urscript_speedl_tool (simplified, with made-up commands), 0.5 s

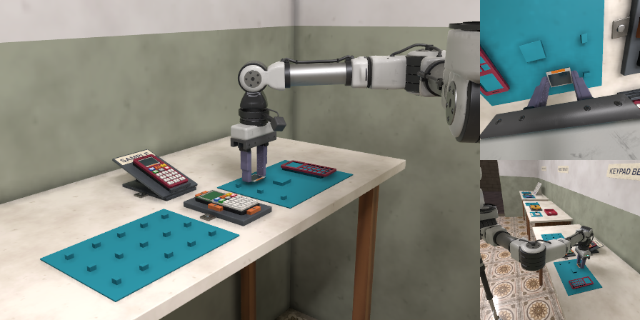R 28 364 1102, 0 100 0, -64 0 -77, 43. Base. Camera 386, 0 29 96, 100 1 0

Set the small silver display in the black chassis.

speedl(in_tool([0.006, 0.062, -0.065, 0.00, 0.00, 0.00]), a=5)
rq_move(159)
set_base([0.000, 0.000, 0.000])
